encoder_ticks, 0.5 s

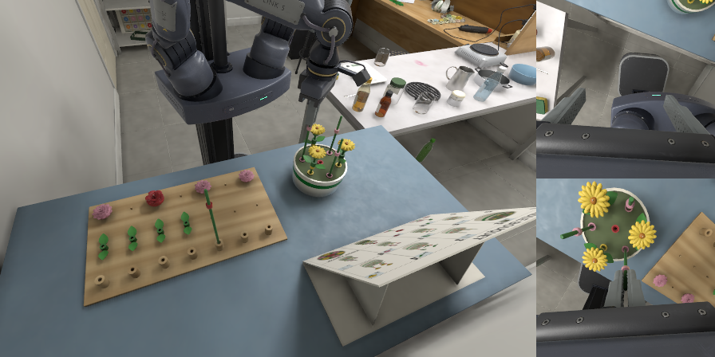R joints -11 43 24 79 -35 75 20, 502 -30 229, -1 0 -100, 42 -91 0, 5. L joints -32 -8 -6 110 -19 87 28, 297 193 351, 0 0 -100, 0 -100 0, 110. Torso joints 575. Camera 863 -456 632, -49 41 -76, 59 81 6
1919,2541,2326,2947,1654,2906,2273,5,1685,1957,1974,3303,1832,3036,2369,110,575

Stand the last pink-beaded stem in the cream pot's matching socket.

1927,2565,2311,2979,1639,2849,2285,0,1685,1957,1974,3303,1832,3036,2369,110,575
